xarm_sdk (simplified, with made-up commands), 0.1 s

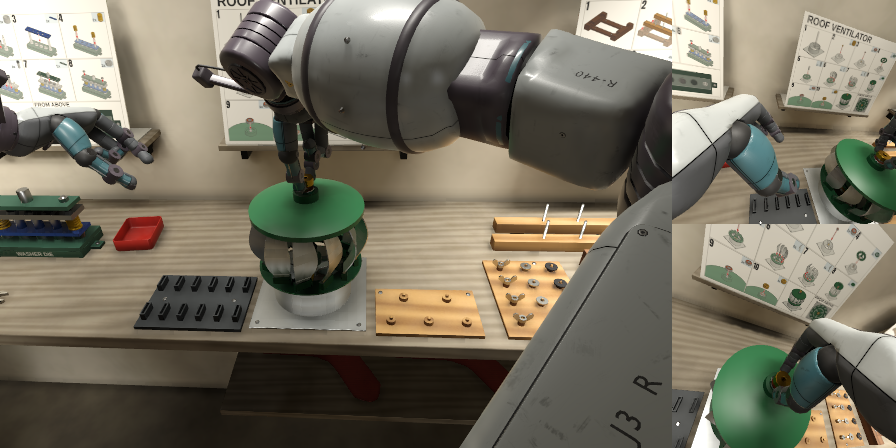R 763 59 244, 0 1 -100, 100 2 0, 13, tips 21 35 153, 23 80 155, 9 56 87. L 651 318 268, 33 -63 -70, -90 -45 -2, 40, tips 21 -17 154, 21 -99 155, 9 -54 93. Base. Camera 196 -264 574, 75 36 -55, 41 -91 -3
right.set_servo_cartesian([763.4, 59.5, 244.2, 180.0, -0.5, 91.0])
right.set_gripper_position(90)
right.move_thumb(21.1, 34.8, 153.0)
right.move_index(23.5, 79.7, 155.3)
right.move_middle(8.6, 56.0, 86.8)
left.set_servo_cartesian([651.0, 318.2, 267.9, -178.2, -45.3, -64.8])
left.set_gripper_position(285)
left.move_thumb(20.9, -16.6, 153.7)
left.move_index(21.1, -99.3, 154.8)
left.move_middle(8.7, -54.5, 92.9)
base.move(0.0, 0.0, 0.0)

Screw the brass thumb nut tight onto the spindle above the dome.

right.set_servo_cartesian([763.2, 60.0, 244.8, 180.1, -0.5, 91.0])
right.set_gripper_position(133)
right.move_thumb(21.0, 30.6, 153.0)
right.move_index(24.1, 84.3, 155.3)
right.move_middle(8.6, 55.9, 86.9)
left.set_servo_cartesian([650.9, 318.4, 267.8, -178.2, -45.3, -64.8])
left.set_gripper_position(286)
left.move_thumb(20.9, -16.7, 153.7)
left.move_index(20.9, -100.0, 154.7)
left.move_middle(8.8, -54.5, 93.0)
base.move(0.1, 0.0, 0.0)
